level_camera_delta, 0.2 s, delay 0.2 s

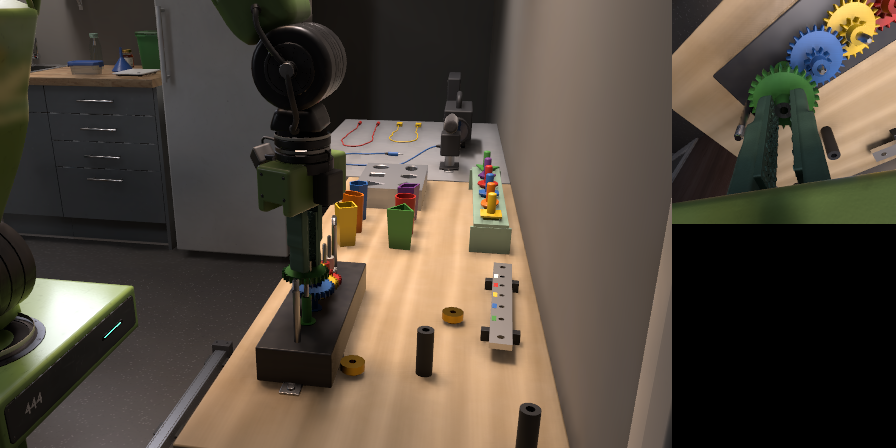R -38 311 712, 0 100 0, 55 0 83, 12. Base. Camera 426, 0 33 94, 100 0 0

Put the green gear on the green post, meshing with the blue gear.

R500518500500500500488 B500500500
